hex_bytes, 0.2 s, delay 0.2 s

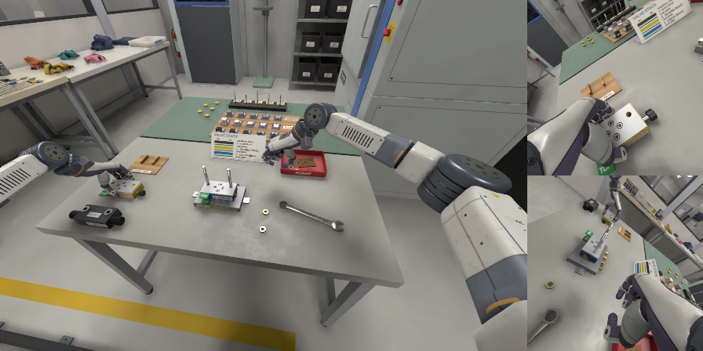R 51 439 515, 0 100 0, -95 0 31, 16, tips 17 26 106, 17 69 107, 6 44 74, -10 40 66, -21 39 60. L -504 512 484, 15 98 -11, -22 -7 -97, 51, tips 16 -16 124, 21 -83 125, 4 -82 125, -12 -81 122, -27 -82 110. Base. Head -2 43. Camera 532, 0 68 73, 100 0 0

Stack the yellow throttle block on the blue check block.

800800800800800800D658008008008008008008008008008008008008008008008078077D1800800800A2A800800800800800800800800800800800800800800800800800800800800
